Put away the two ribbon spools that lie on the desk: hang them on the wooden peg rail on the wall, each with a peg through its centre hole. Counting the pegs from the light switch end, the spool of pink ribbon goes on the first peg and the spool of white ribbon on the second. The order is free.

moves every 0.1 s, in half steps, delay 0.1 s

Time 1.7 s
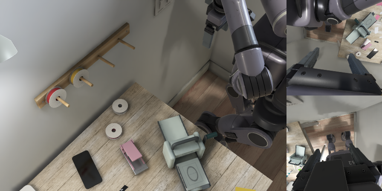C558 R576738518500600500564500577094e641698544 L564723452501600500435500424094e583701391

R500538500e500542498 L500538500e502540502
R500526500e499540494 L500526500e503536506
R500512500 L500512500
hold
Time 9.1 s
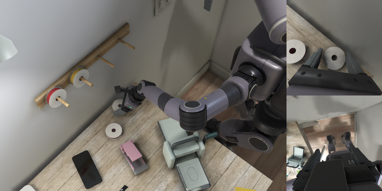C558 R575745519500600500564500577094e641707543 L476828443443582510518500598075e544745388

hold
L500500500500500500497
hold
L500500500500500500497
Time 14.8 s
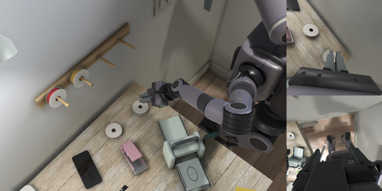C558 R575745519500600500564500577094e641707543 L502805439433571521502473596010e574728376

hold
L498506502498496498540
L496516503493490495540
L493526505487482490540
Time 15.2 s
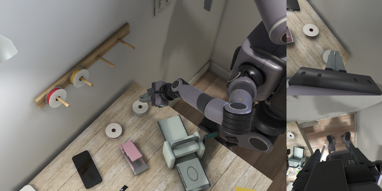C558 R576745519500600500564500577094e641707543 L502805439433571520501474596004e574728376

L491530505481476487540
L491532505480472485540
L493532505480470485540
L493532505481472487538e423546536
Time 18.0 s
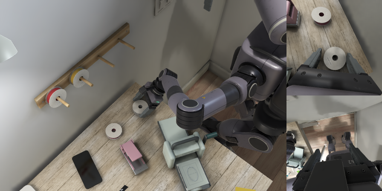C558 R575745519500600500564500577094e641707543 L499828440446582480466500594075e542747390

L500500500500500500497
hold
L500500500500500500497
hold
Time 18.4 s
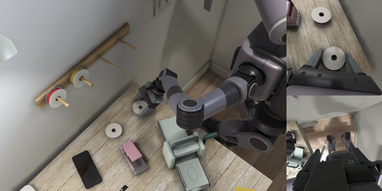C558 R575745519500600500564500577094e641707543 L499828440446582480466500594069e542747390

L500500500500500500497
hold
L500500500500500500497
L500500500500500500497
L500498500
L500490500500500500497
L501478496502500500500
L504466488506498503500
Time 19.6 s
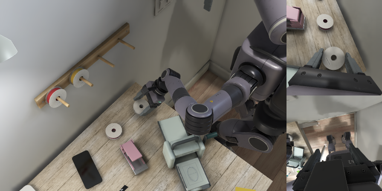C558 R575745518500600500564500577094e641707543 L500819437443581485465492593068e550742383

L507476481509496507500
L501488490504498503500
hold
hold
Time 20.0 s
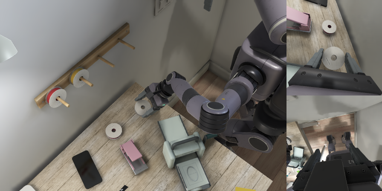C558 R576745519500600500564500577094e641707543 L501813433439578489462483591068e559734381

hold
L498498500502498500500
L494488501506496503500
L485470504509494505500
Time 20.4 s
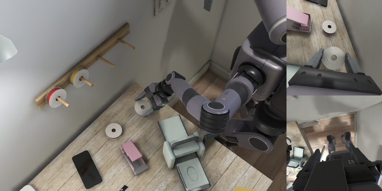C558 R575745519500600500564500577094e641707543 L501813433439578489462482591068e559734381

L477450505517492508500
L469432506525488511500
L465416503532484516500
L464400501540482521500e549492478
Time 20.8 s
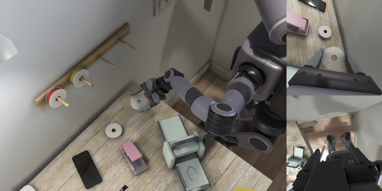C558 R575745518500600500564500577094e641707543 L496802434434575496457467584068e563733379

L466390496545480526500e558496473
L471382490548478531500e558508471
L478380483550478535500e557518469
L485376476548480537500
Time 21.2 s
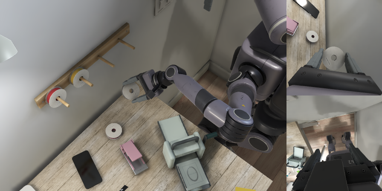C558 R575745519500600500564500577094e641707543 L489779433420560507456434561068e575733373

L492380469545480538500
L499382464543482538500
L505388460540486536500
L512398457532488533500e545530482
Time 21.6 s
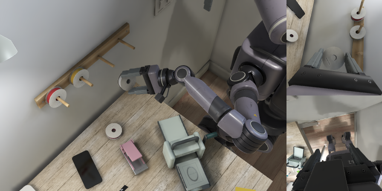C558 R575745519500600500564500577094e641707543 L487754426406533511471409530068e586739367

L516414458527490528500e540526487
L517430462519492523500e534522490
L514450470514496516500e525518493
L508472483507498509500
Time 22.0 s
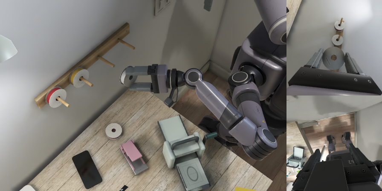C558 R576745519500600500564500577094e641707543 L490737418401514509487401511068e594745363

L503490494
L500498500
hold
hold
L487502508e472510498
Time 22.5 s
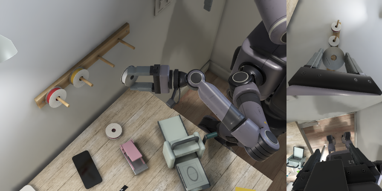C558 R575745518500600500564500577094e641707543 L491734417401511509490401510068e596746363

L473504521e442520498
L460504531502500500500
L453504536
L457504535
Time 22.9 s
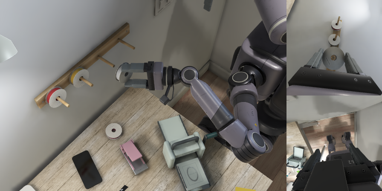C558 R576745519500600500564500577094e641707543 L484735422401511509490401509068e583749364

L462506529
L471504524
L473504525
L470506528
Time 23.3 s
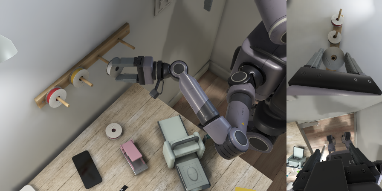C558 R576745519500600500564500577094e641707543 L477736428401511509490401509068e572750366

L464506529
L464508527e449516521
L468508526e455516520
L475508523
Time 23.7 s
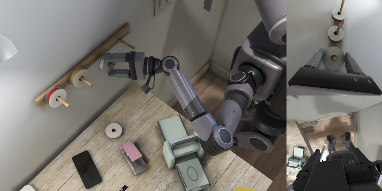C558 R575745519500600500564500577094e641707543 L470738433401511509490401509068e563753370

L480508517
L489506509
hold
hold
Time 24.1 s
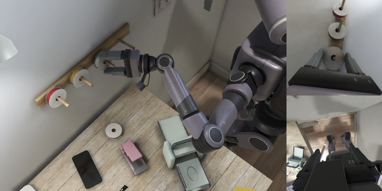C558 R576745519500600500564500577094e641707543 L467739436401511509490401509068e557756373

L500502502500500498519
hold
hold
hold
hold
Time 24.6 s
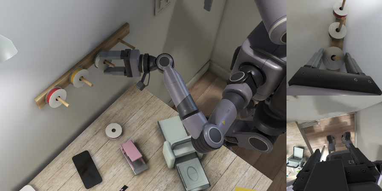C558 R576745519500600500564500577094e641707543 L467739436401511509489401508068e556757373

hold
L502498498
L511496489
L523494479
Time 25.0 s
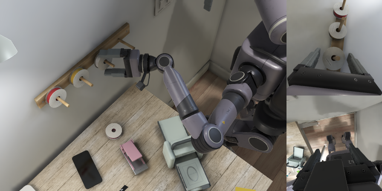C558 R575745519500600500564500577094e641707543 L467739436401512509489401509087e558756372

L541490465
L552490457
L559490449e597470469
L559492449e596478474
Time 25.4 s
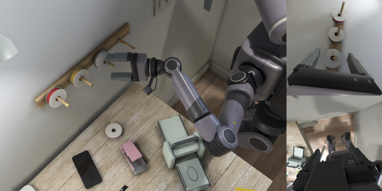C558 R575745519500600500564500577094e641707543 L475738430401511509489401509087e568751368

L548492460e577488482
L532494472
L514498486
L504500497
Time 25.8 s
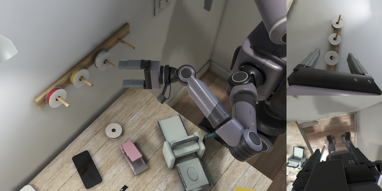C558 R575745519500600500564500577094e641707543 L485736421401511509489401508087e586748363

hold
hold
L500500500
L500502498498500500500
L501516494495498493500
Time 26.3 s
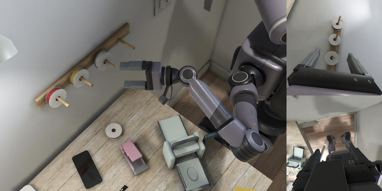C558 R575745519500600500564500577094e641707543 L485736421401512509489401509087e586748363

L502536488490498487500
L502558484485496478500
L501572480482494471500e513472508
L497582479482494469500e507470511
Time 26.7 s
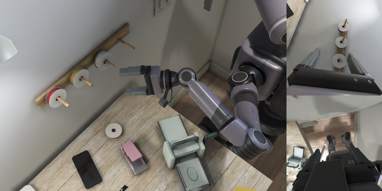C558 R575745518500600500564500577094e641707543 L486745418403523505478404517087e588746364

L494584481482494469500
L494574485482496471500
L491564491482496471500
L489560494482494469500
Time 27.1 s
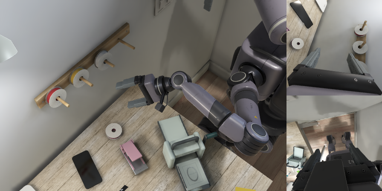C558 R575745519500600500564500577094e641707543 L485761415410544497457414528087e587741366

L486562496480494469500
L484564498480494469500
L482568500480494469500
L478570499480494469500
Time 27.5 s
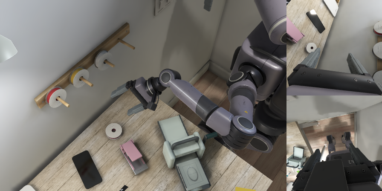C558 R576745518500600500564500577094e641707543 L482774414422561486438430536087e577738369

L478570499480494469500
L482564500480496469500e431510531
L484560500480496469500
L486556498480494469500
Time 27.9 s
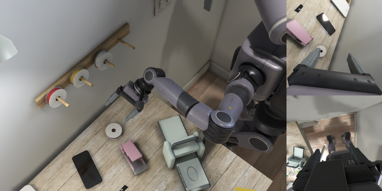C558 R575745518500600500564500577094e641707543 L478788413439574473423452543087e563739375

L486556496482494469500
L484562496483496474500
L484570496483496476500
L485576494483496476500
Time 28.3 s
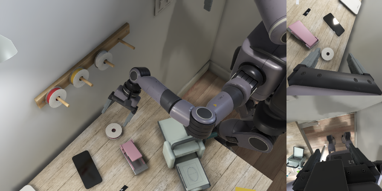C558 R576745518500600500564500577094e641707543 L474802412458581459413478544087e547746384

L485576494483496474500e451488562
L486566496485498476500
L490552499489498480500
L496532497493498489500
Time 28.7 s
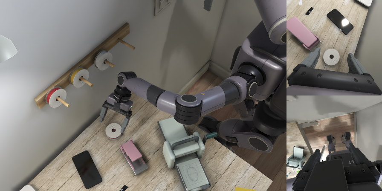C558 R575745519500600500564500577094e641707543 L472815411472582450410496543087e540744393

hold
hold
L504512497500500500500
L507526495
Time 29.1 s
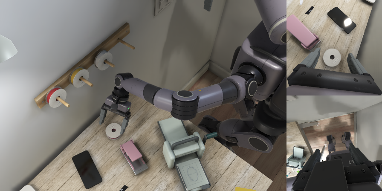C558 R576745519500600500564500577094e641707543 L472817411475582448410499543087e537744397

L507536493
L503536496
L502534498
L500528500500500500497
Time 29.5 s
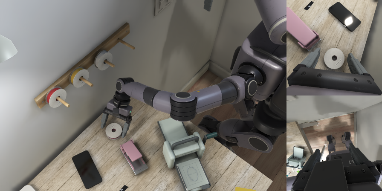C558 R575745519500600500564500577094e641707543 L473825409476582448409500542087e536747398

L500518500
L500508500
L500502500
L500502500500500500497
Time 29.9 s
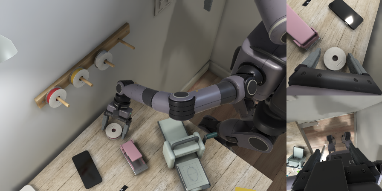C558 R575745519500600500564500577094e641707543 L473828409475582448409500542084e536748398

hold
L500500500500500500497
hold
L500500500500500500497
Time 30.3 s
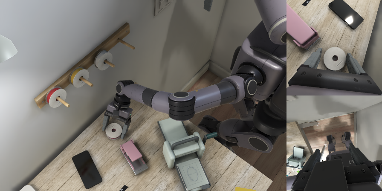C558 R575745519500600500564500577094e641707543 L473828409475582448409500543078e535748398

hold
L500500500500500500497
hold
L500500500500500500497
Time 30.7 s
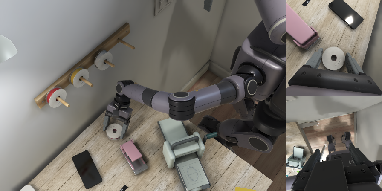C558 R575745519500600500564500577094e641707543 L473828409475582448409500543072e535748398

hold
L500500500500500500497
hold
L500500500500500500497
L500500500500500500497
hold
L500500500500500500497
hold
L500496500
L502484500
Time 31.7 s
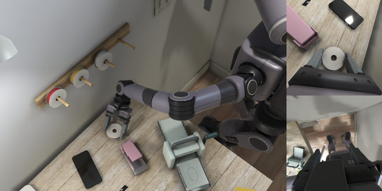C558 R575745519500600500564500577094e641707543 L473828409475582448409500543068e535748398

L504470503502500500500
L511458506505500507500
L517450508510502513500e533506448
L524444513513502520500e541522433
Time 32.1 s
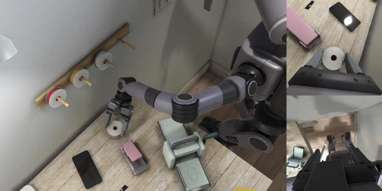C558 R575745519500600500564500577094e641707543 L474821410473582450410496543068e538746395

L528440518515502522500e544508443
L531434522517502524500e549468462
L537420523519502527500e561444470
L543412524522500529500e569446467
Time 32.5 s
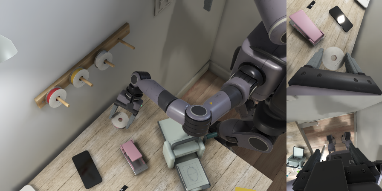C558 R575745519500600500564500577094e641707543 L481806415456581462414473543068e551743382

L545412526524502529500e571464463
L543412526524502529500
L541416526522502529500
L535424523519502527500
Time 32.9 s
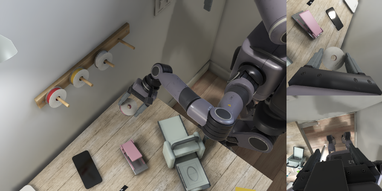C558 R575745518500600500564500577094e641707543 L489790420440576475422451538068e562737377

L526444518513502520500
L517464510509500511500
L507484505
hold
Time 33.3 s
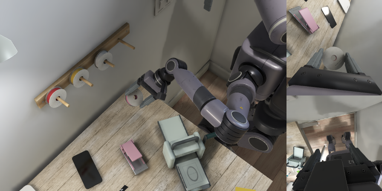C558 R575745519500600500564500577094e641707543 L494779424431570482429438534068e572735373

hold
hold
L499494504502500502500
L498464518510502515500
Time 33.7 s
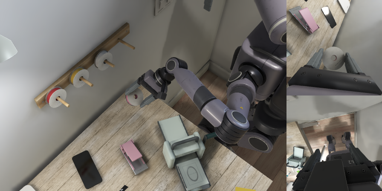C558 R575745519500600500564500577094e641707543 L494779424431570482429438533068e572735373

L500408542525502538500
L514352562542502560500
L533322567551506571500e531516482
L547332557550508567500e529518482
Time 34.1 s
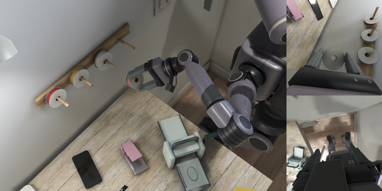C558 R575745519500600500564500577094e641707543 L496757433412548496452414518068e575737371

L546374536538508549500e522514487
L528432518521506525500
L509476505507502509500
hold
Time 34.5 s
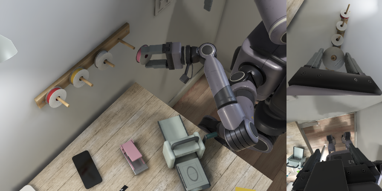C558 R576745518500600500564500577094e641707543 L503735440402519508480402498068e579739368

hold
hold
hold
L487502510e471506506
L473502521e442514512
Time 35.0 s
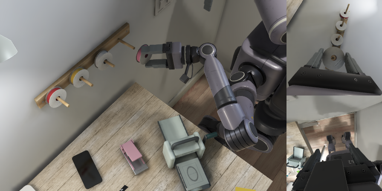C558 R576745519500600500564500577094e641707543 L503735440402519508481402499068e579739368

L464504529e429516519
L466504530e432514523
L470504528e441514522
L471506524e453512520
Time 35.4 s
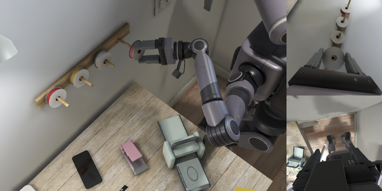C558 R576745518500600500564500577094e641707543 L496736446402520508480402499068e566742372

L468506526e461504521
L466506530e464496526
L466506532e469492524
L468506530502502500500e475492523
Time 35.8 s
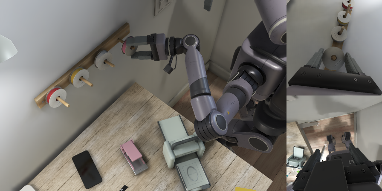C558 R575745519500600500564500577094e641707543 L489738451402520508480402499068e557742377

L474508525e483490518
L480508517
L489504509
hold
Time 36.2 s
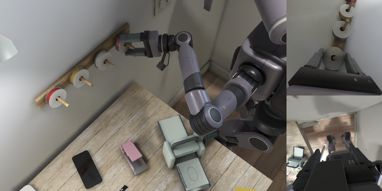C558 R575745519500600500564500577094e641707543 L484739456402520508480402498068e553740382

hold
L500500500500500500519
hold
hold
hold
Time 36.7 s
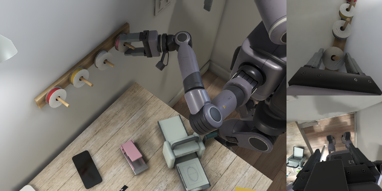C558 R575745519500600500564500577094e641707543 L484739456402519509480402498083e553740382

L502500498
L513500492e495522493
L525496479e490548485
L543488463e491566479
